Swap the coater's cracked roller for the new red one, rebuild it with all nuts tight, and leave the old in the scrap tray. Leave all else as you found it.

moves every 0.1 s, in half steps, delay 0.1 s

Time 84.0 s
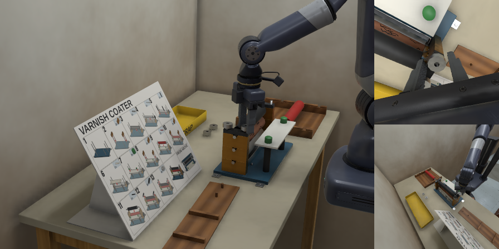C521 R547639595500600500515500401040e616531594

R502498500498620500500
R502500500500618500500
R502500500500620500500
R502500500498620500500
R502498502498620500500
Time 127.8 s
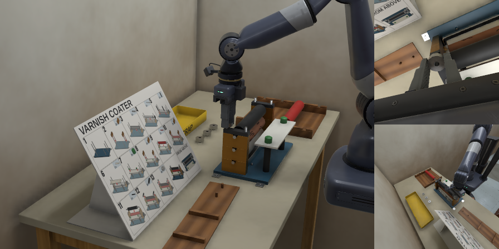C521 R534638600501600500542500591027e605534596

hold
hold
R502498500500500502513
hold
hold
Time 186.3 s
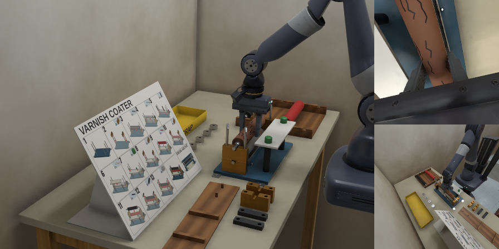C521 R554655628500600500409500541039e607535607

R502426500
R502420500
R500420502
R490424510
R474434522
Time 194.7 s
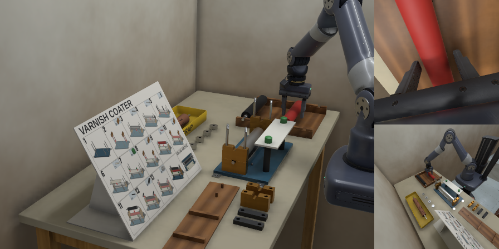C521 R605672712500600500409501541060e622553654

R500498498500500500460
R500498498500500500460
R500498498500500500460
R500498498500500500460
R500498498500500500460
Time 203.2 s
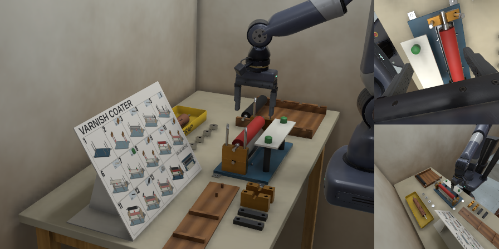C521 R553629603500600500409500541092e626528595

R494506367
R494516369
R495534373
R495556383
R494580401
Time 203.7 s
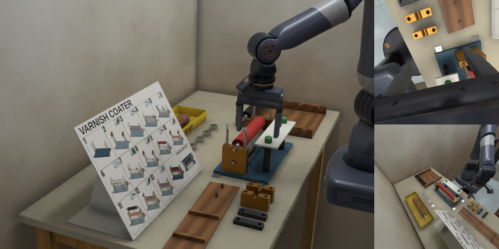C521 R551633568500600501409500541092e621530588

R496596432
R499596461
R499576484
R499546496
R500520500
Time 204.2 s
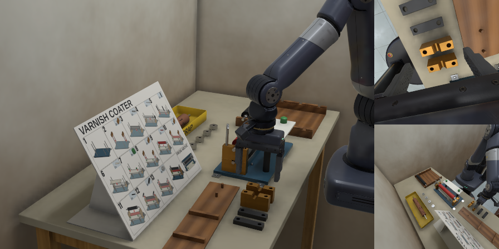C521 R550657551500600501409500541092e603537576

hold
hold
hold
R502522502
R501544504
R502550502
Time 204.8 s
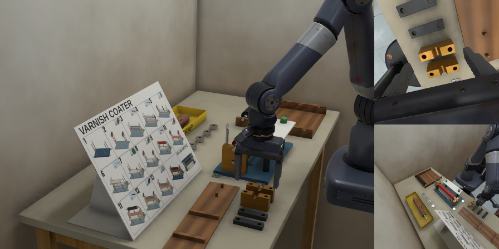C521 R550661551500600500409500541092e600539574

R500546502
R500538502
R502528502
R502516500
R502504500
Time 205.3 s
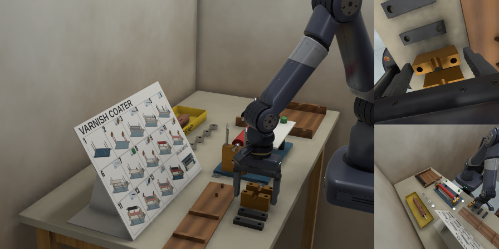C521 R550671551500600500409500541092e594543572

hold
R502498502500500500460
R502500502500500500460
R502500502500500500460
R502498500500500500460
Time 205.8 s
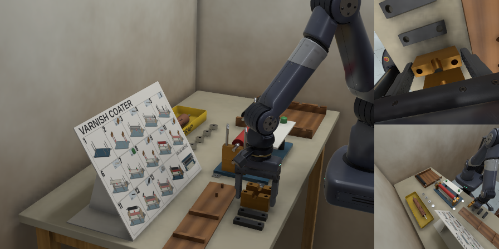C521 R550672551500600500409500541076e594543571

R502498500500500500490
R502498500500500500490
R500498502500500500490
hold
hold
R502498500
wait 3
R502474502
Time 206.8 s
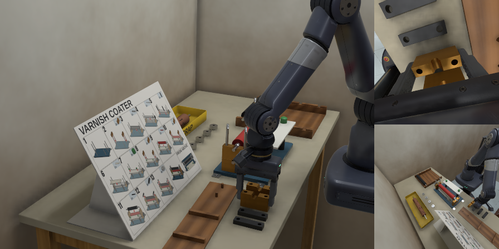C521 R550672551500600500409500541076e594543571

R502446502
R499412504
R500388510
R498372524
R493370539
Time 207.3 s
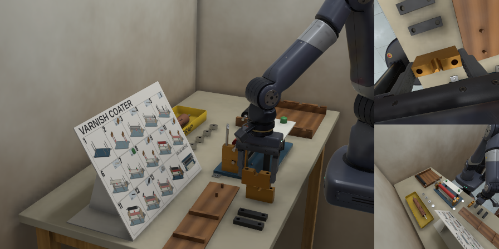C521 R550652552500600500409500541076e604536577

R489384561
R482396584
R479422604
R474446619
R473472625
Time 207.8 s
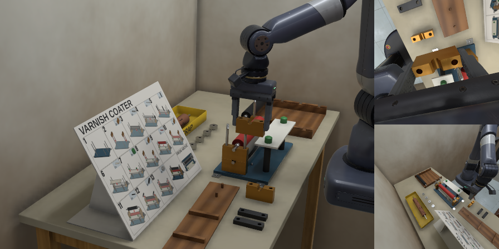C521 R546626573500600500409500541076e620530589

R473490623
R480510596
R486522563
R494528529
R498526510
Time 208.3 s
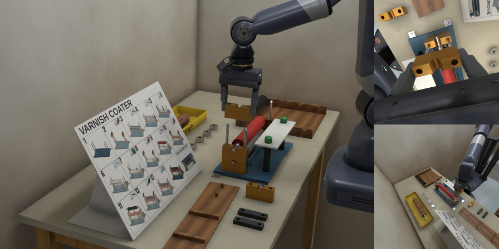C521 R541627597501600500409501541076e617530594

R500514502
hold
hold
R504510501
R502524500
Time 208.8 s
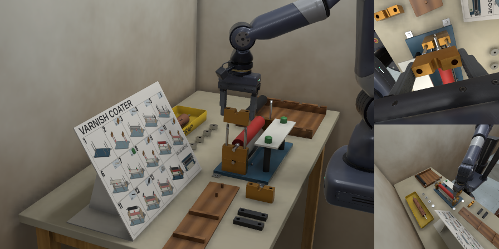C521 R540630598500600500409500541076e615531595

R502528500500502500500
R502526500500502500500
R502514500
hold
hold
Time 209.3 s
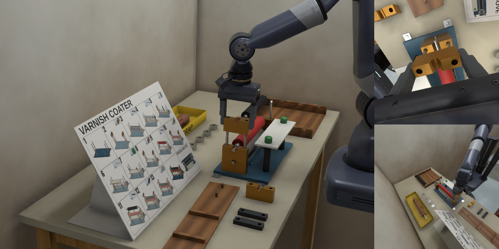C521 R540637598500600500409500542076e611532595

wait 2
R502512500
R502528500
R502536500
R502534500
R500526500
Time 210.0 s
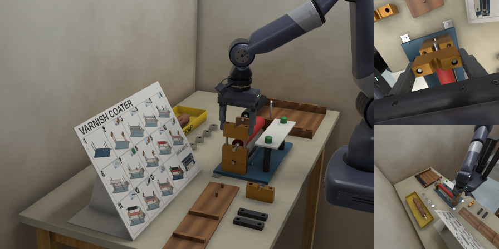C521 R540643598500600500409500542076e608533595

R500520498
R502516498
R502512498
R500506500
hold
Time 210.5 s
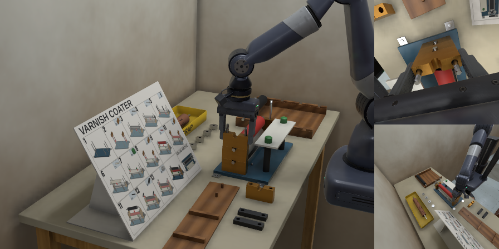C521 R540649597500600500409500541076e604534595

hold
R500504500500500500516
hold
hold
hold
hold
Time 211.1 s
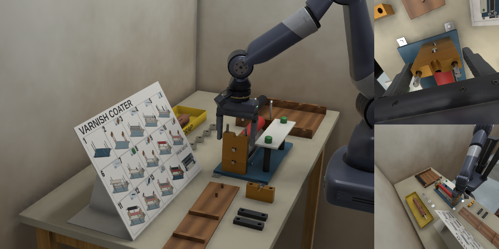C521 R540649597500600500409500541092e604535595

hold
R502486500
R504462501
R504440501
R502426502
R503430494
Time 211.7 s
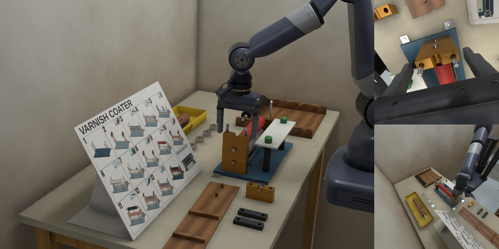C521 R541642597500600500409500541092e609533595

R510446479
R521466455
R532482427
R540500406
R543518400
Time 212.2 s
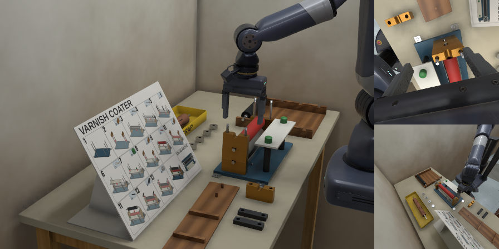C521 R544630588500600500409500541092e618530592

R540540406
R533566421
R525588442
R515594464
R507584483
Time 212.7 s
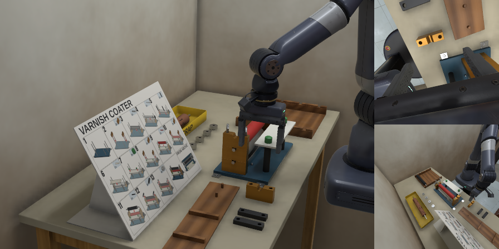C521 R554646564500600501409500541092e613532584

R505564493
R504538499
R502516502
hold
R500498502
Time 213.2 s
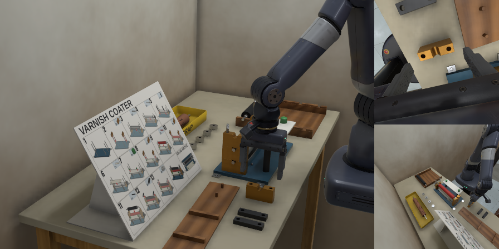C521 R555658562500600500409500541092e606535581

hold
R502510500
R504532499
R504546499
R504546501
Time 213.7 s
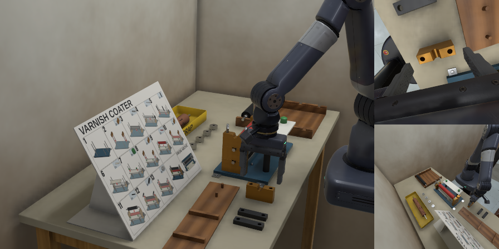C521 R555664562500600500409500541092e602537579

R502542500
R500536500
R500524502
hold
R502500500
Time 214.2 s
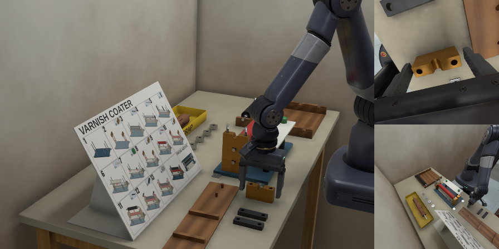C521 R555672562500600500409500541092e596540577

R502498500
R502498502500500502460
R502498502500498500460
R502498500500500500460
R502500500500500500460
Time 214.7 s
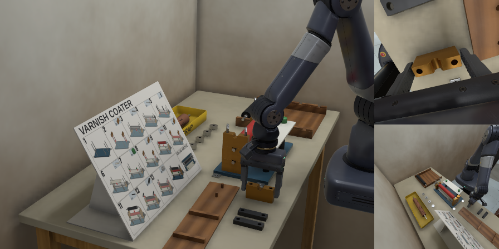C521 R555672562500600500409500541077e596540577

R502500502498500500490
R502500502498500500490
R502500502500500500490
hold
hold
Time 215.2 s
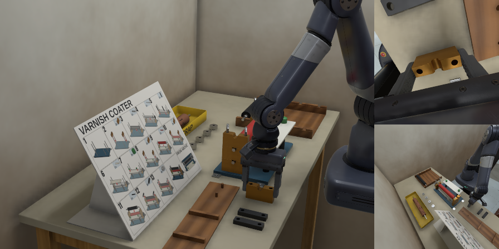C521 R555672562500600500409500541076e596540577

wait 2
R502476500
R502446502
R499414504
R501390506
R503378515
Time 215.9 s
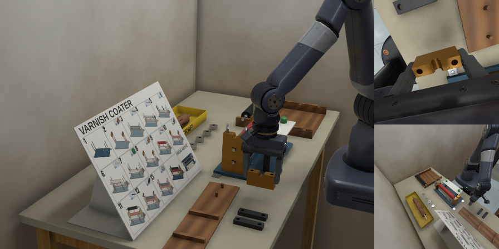C521 R555659562500600500409500541076e604536580

R505372525
R506378544
R508388565
R512416590
R514442608
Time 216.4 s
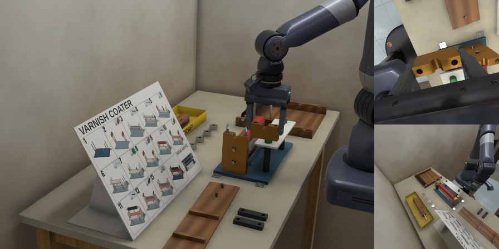C521 R557628574500600499409500541076e627528590

R516472621
R516490631
R516500633502500500500
R517500636
R517498636
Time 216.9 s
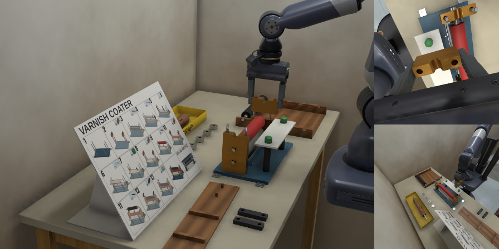C521 R561623607500600499409501541076e636527594

R516498633
R516500631
R518500634
R517500629
R516502621
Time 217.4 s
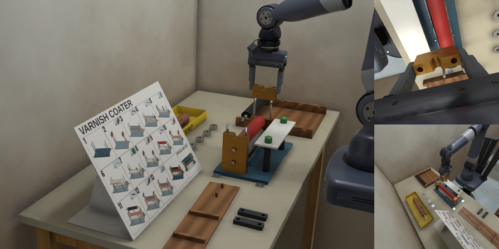C521 R566623641500600499409501541076e631528599

R511512592502500500500
R507522558
R503528529
R502526511
R502514500
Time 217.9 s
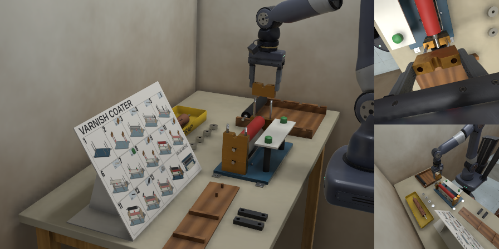C521 R568629659500600499409500541076e623530609

R500504500
R500498500
hold
R502498500
R502508498
R502518498
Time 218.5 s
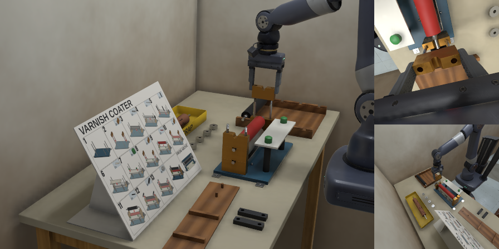C521 R568630659500600500409500541076e623530609

R500520498
R500518500
R502510500
R502502500
hold
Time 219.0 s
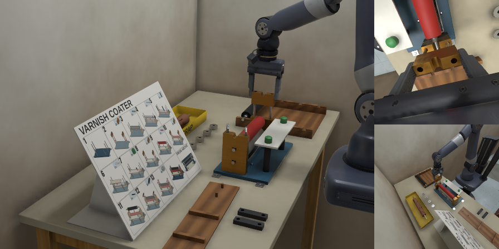C521 R568635659500600499409500541076e621531611

hold
R502512500
R502530500
R500536500
R500534500
R502528500
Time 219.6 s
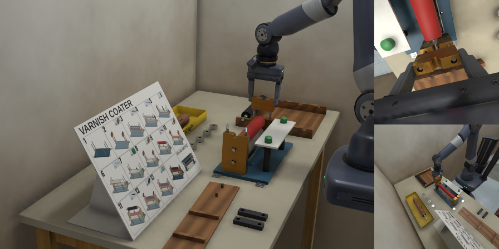C521 R568641659500600499409500541076e618532613

R504520501
R502514500
R502512500
hold
R502502500
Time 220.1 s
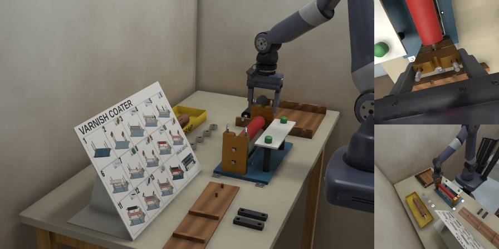C521 R568647659500600499409500541076e616533616

hold
hold
R502504500502500500516
hold
hold
hold
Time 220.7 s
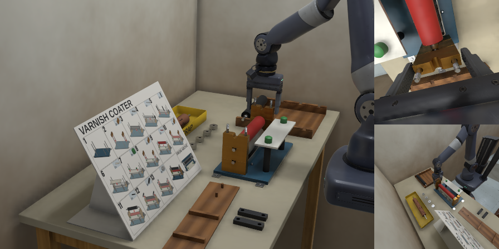C521 R568648659500600500409500541089e615533616

hold
hold
R500486500
R502464500
R502444500
R502434498
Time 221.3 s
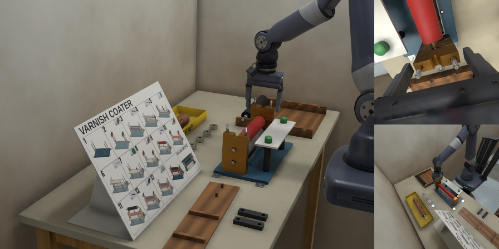C521 R568645659500600500409500541092e617533614

R500440510500500500468
R498458532
R496474564
R494488599
R491498622
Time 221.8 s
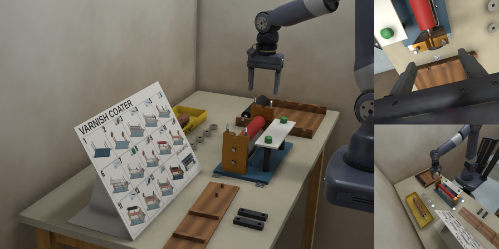C521 R568631666500600500409500541071e620532613

R492504631
R492520629
R493542623
R493568604
R495590572
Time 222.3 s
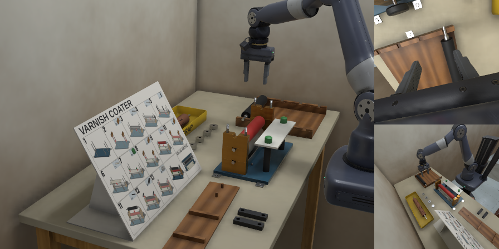C521 R566636700500600499409501541060e610544636

R496592542
R499574518
R501546506
R500520500
hold
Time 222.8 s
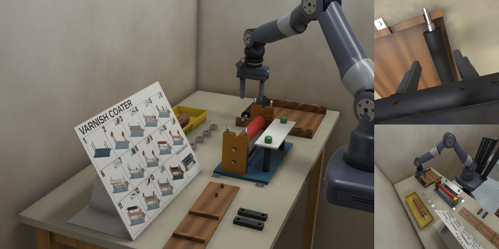C521 R565656711500600500409500541060e604555649

hold
hold
R502498498
hold
R503498496
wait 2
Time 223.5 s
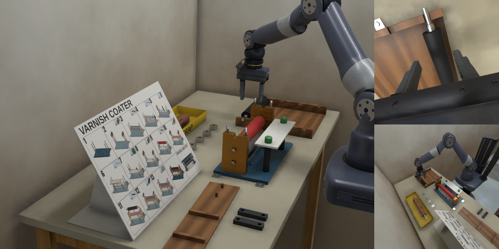C521 R565656711500600500409500541060e604555649

hold
R508502520
R519510542
R525522560
R528530568
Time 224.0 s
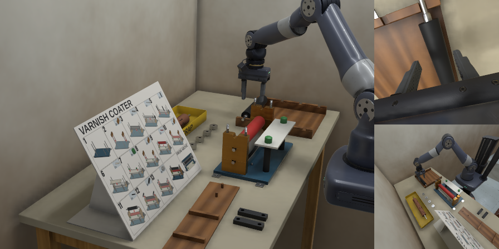C521 R567658717500600500409500541060e605557652

R522542555
R513550529
R504544509
R502534502
R500518498
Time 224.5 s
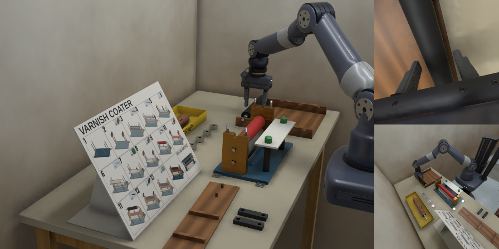C521 R571670727500600500409500541060e604569662

R500506498
hold
R502498498500500500460
R502498498500500500460
R502498498500500500460
